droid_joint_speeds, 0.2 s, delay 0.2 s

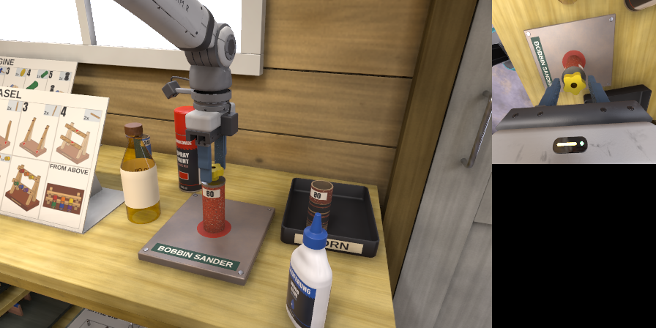R joints 18 24 92 0 64 87, 578 -170 153, 0 0 -100, 96 -26 0, 51. Torso joints 492. Camera 25 -279 418, 91 8 -41, 9 -100 2

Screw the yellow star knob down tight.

[0.00, 0.00, 0.00, 0.00, 0.00, -1.99, 0.54, 0.000]
